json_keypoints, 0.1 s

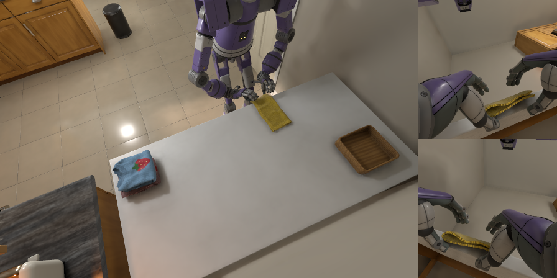R 318 -46 806, 86 47 -19, 21 1 98, 67, tips 15 6 124, 21 88 125, 4 89 125, -12 89 121. L 314 39 808, 90 -40 -18, -20 -1 -98, 67, tips 15 -6 124, 21 -88 126, 4 -89 125, -12 -89 122. Base. Camera 991 -527 1833, -46 10 -88, 38 92 -9
{"right": {"points": [214.1, -101.9, 828.7, 308.6, -46.3, 763.2, 327.0, -45.6, 848.6], "thumb": [15.1, 5.9, 124.2], "index": [21.2, 87.9, 124.9], "middle": [4.2, 88.6, 125.4], "ring": [-12.3, 88.9, 121.2]}, "left": {"points": [206.8, 87.9, 829.7, 305.5, 39.2, 765.0, 323.1, 39.7, 850.5], "thumb": [15.1, -6.2, 124.4], "index": [21.3, -88.4, 125.6], "middle": [4.1, -88.5, 125.3], "ring": [-12.4, -89.3, 121.5]}, "base": [0.0, 0.0, 0.000]}

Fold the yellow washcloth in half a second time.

{"right": {"points": [214.1, -101.9, 828.8, 308.7, -46.3, 764.1, 326.8, -45.6, 847.7], "thumb": [15.1, 7.4, 124.1], "index": [21.2, 86.3, 125.0], "middle": [4.2, 85.6, 125.4], "ring": [-12.3, 86.9, 121.2]}, "left": {"points": [206.8, 88.1, 829.3, 305.7, 39.4, 765.4, 323.0, 39.8, 849.5], "thumb": [15.0, -7.4, 124.4], "index": [21.3, -86.4, 125.6], "middle": [4.1, -86.5, 125.3], "ring": [-12.4, -86.3, 121.5]}, "base": [0.1, -0.1, 0.000]}
